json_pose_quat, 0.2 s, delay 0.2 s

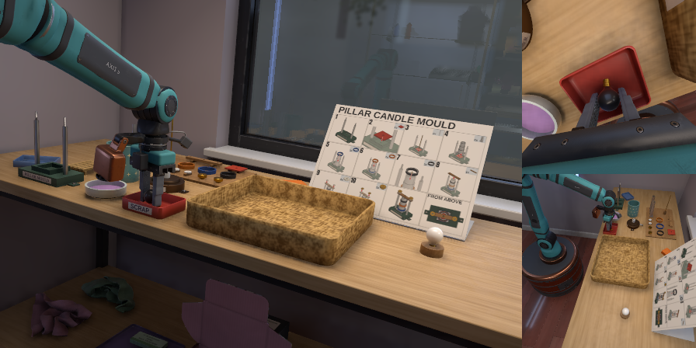R 619 23 30, 0 0 -100, -24 -97 0, 34. Camera -238 -645 377, 88 40 -24, 43 -90 9
{"arm": {"position": [0.619, 0.023, 0.030], "rotation": [0.001, 0.993, -0.121, -0.001], "gripper": 0.034}}

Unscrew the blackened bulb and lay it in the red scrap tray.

{"arm": {"position": [0.609, 0.025, 0.018], "rotation": [0.000, 0.993, -0.121, -0.002], "gripper": 0.044}}
